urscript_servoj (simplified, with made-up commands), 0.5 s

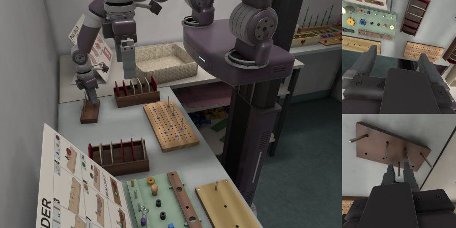R joints 7 77 9 64 -7 35 -20, 523 -259 64, -8 -5 -100, 33 -94 2, 22. L joints 2 9 17 99 0 54 -2, 429 196 420, 0 0 -100, 0 -100 0, 94. Torso joints 866. Base. Camera 525 837 718, -26 -77 -58, -95 32 1
right: servoj([0.1135, 1.3423, 0.1531, 1.1112, -0.1160, 0.6127, -0.3546])
right: rq_move(195)
left: servoj([0.0305, 0.1590, 0.3001, 1.7334, 0.0012, 0.9473, -0.0313])
left: rq_move(0)
set_torso([0.866])
set_base([0.000, 0.000, 0.0000])

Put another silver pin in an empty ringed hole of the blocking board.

right: servoj([0.1141, 1.3407, 0.1550, 1.1134, -0.1179, 0.6082, -0.3533])
right: rq_move(255)
left: servoj([0.0299, 0.1599, 0.2999, 1.7325, 0.0010, 0.9478, -0.0305])
set_base([0.000, 0.000, 0.0001])
